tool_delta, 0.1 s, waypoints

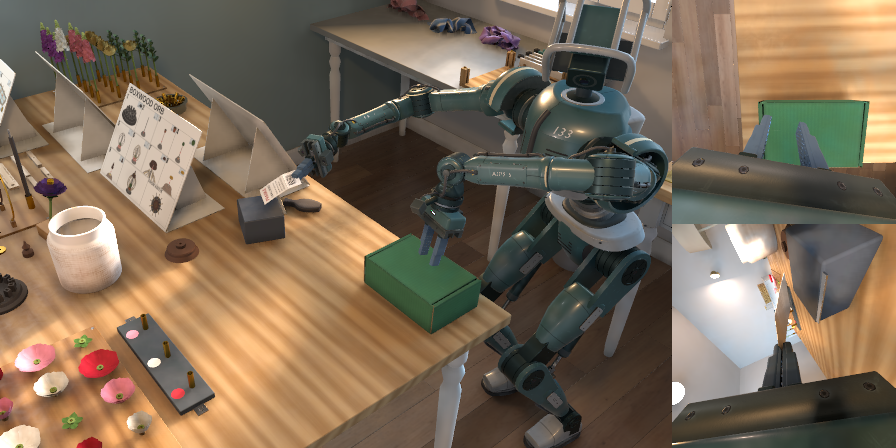R -105 955 1591, -54 18 -83, 23 97 6, 0. L 206 922 1199, -19 97 -14, -43 4 90, 36. Base. Camera 1109, 0 57 82, 100 0 0

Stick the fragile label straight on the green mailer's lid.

R502502500500500500499 L500500501500500500500 B500500500
